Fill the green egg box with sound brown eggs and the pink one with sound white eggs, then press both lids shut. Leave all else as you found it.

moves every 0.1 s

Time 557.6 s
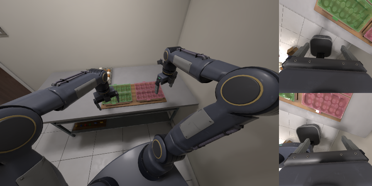C547 R537610357500600500585500552110e556536283 L449626337500600500585500552110e434543264 E469547

R500499499 L500499499
E509501
E530505
E562510
R499499498 E596515
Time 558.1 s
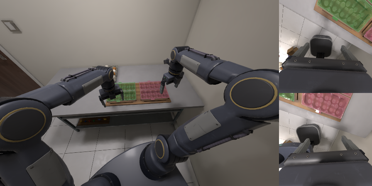C548 R549609353500600500590500544110e561536277 L459626342500600500590500544110e437543271 E475548

E625520
E643523
E650524
E645523
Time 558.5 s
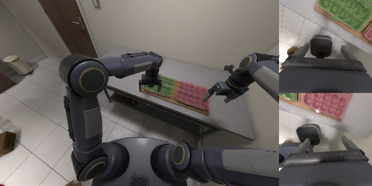C553 R606608310500600500600500491110e576534239 L523624347500600500600500491110e467541298 E506553

E627520
E598516
E561510
hold
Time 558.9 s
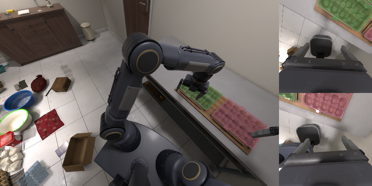C557 R630606255500600500585500447110e572533205 L573623325500600500585500447110e501540306 E533558

hold
hold
hold
hold
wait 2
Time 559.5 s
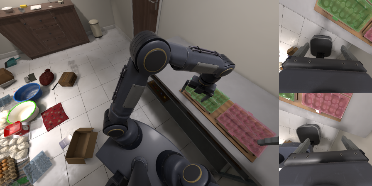C558 R631606250500600500583500444110e570532202 L576623322500600500583500444110e504540306 E535558

R499496500e500496500 L498496500e500496500
R499489500e500490500 L498489500e500490500
R499481500e500483500 L498481500e500482500
R498475499e500479500 L499475500e499479500
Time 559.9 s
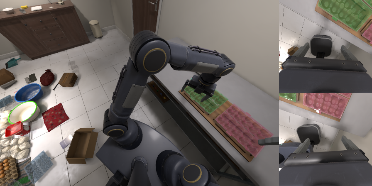C558 R631606250500600500583500444110e570534202 L576622322500600500583500444110e503541306 E535558

R498472499e499478499 L499472500e499477500
R498474500e500478500 L499475499e500478500
R499475500e500478500 L499476499e500478500
R499478500e501479501 L499479500e500479500
